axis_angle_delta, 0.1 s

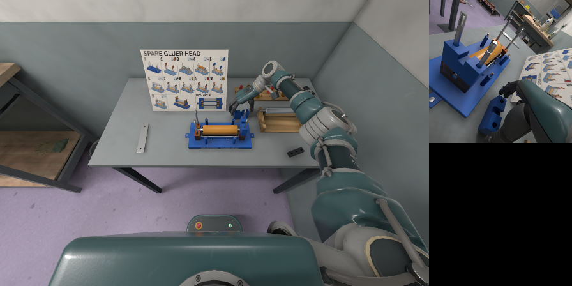R 635 -143 50, 0 0 -100, -13 99 0, 86, tips 15 -4 125, 23 97 126, 7 97 125, -10 40 66, -21 39 60. Base. Head 0 60. Camera 122 -3 606, 50 0 -86, 0 -100 0

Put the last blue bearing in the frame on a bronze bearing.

position: 0.0 0.0 -1.0; rotation: -0.12 -0.68 -0.72 0.1; gripper: 7.7; thumb: 0.0 0.5 0.0; index: 0.0 -0.1 0.0; middle: -0.1 -0.3 0.0; little: 0.0 0.0 -0.1
